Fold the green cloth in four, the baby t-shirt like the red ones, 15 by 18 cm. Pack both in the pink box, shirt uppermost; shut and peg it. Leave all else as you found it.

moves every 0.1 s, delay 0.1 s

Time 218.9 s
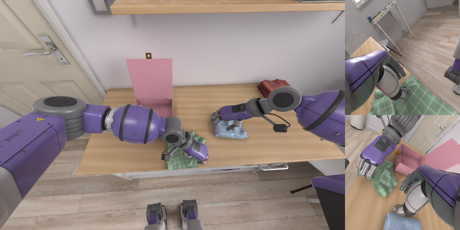C555 R551608313500600500404500527038t515520624i521574625m504573626r487574622e620545252 L521633285500600500404500527032t515477624i521430625m504429625r488429622e429561292 E495555

L500509500
hold
L500500500
hold
Lt500498500i500503500m500503500r500503500
Lt500496500i500505500m500505500r500506500
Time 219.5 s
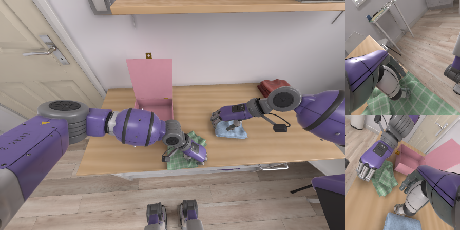C555 R551608313500600500404500527038t515520624i521574625m504573626r487574622e620545252 L522636285500600500404500527032t515477624i521430625m504429625r488429622e430562292 E495555

Lt500496500i500505500m500505500
Lt500496500i500505500m500505500r500506500
Lt500496500i500505500m500505500r500506500
Li500505500m500505500r500506500
Lt500496500i500506500m500506500r500506500
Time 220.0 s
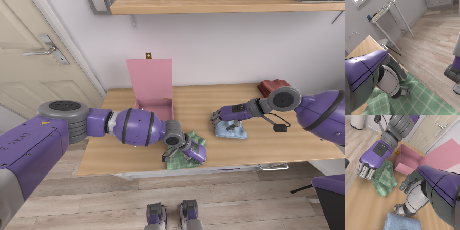C555 R551608313500600500404500527038t515520624i521574625m504573626r487574622e620545252 L522636285500600500404500527018t515471624i521438626m504437626r488438622e430562292 E495555

Lt500496500i500506500m500506500r500506500
Lt500496500i500506500m500506500r500506500
Lt500496500i500506500m500506500r500506500
Lt500496500i500506499m500506499r500506500
Lt500496500i500506499m500506499r500506499
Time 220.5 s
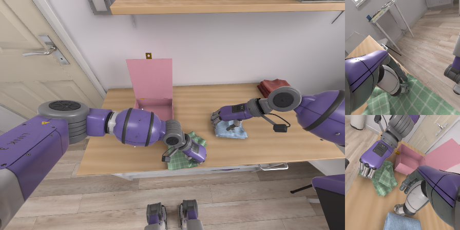C555 R551608313500600500404500527038t515520624i521574625m504573626r487574622e620545252 L522636285500600500404500527004t515466624i521446626m504446626r488447622e430562292 E495555

Lt499495500i500505499m500506500r500505499
Lt499495500i500504499m500505500
Lt500494500r500501500
Lt500492499
Lt501488496i499505498m501504498
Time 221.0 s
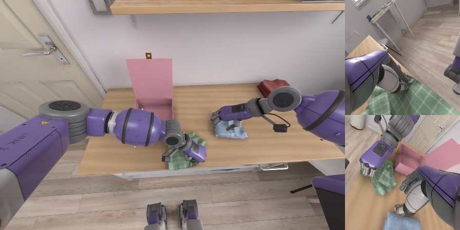C555 R551608313500600500404500527038t515520624i521574625m504573626r487574622e620545252 L522636285500600500404500527000t515463626i521450625m504452626r488453621e430562292 E495555

Lt503472488i498515494m501509495
Lt506459477i497524488m501513492
Lt507456474i497526486m502514491
hold
hold
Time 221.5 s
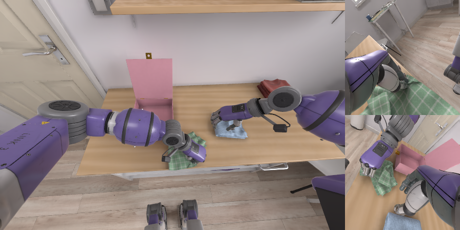C555 R551608313500600500404500527038t515520624i521574625m504573626r487574622e620545252 L522636285500600500404500527000t513459624i522450625m503453625r488453621e430562292 E495555

hold
L500501501501500500500
R500500500 L500501501m503514492
Lt509461476
hold
hold
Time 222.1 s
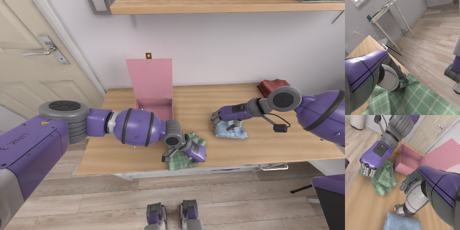C555 R551608312500600500404500527038t515520624i521574625m504573626r487574622e620545252 L522636285500600500404500527000t512456623i521452625m503451626r488453621e430562292 E495555

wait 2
L500494500
L499488500
L498485500
L498486500
L497486500500499500500
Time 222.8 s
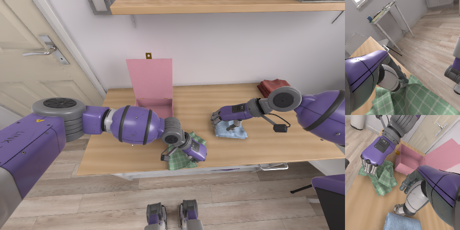C555 R551608312500600500404500527038t515520624i521574625m504573626r487574622e620545252 L521631285500600500404500527000t512456623i521452625m503451626r488453621e428560292 E495555

L496485500500498500500
L495484500499496500500
L494483500499495500500
L491482501500494500500
L489481502500494500500
